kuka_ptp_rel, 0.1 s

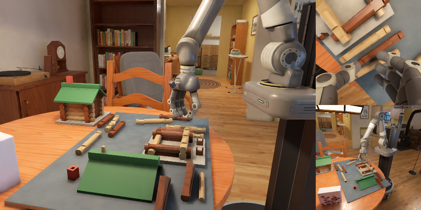R joints 5 15 -11 139 -2 30 24, 395 -90 111, 0 0 -100, 62 -79 1, 30, tips 0 -28 176, 30 25 178, 0 25 178, -30 25 178. Torso joints 732. Base. Camera 566 832 404, -6 -96 -27, -100 5 2

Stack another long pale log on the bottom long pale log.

PTP_REL {A1 -0.63, A2 0.39, A3 -1.90, A4 -0.19, A5 1.47, A6 0.04, A7 5.85}
GRIP(29.9)
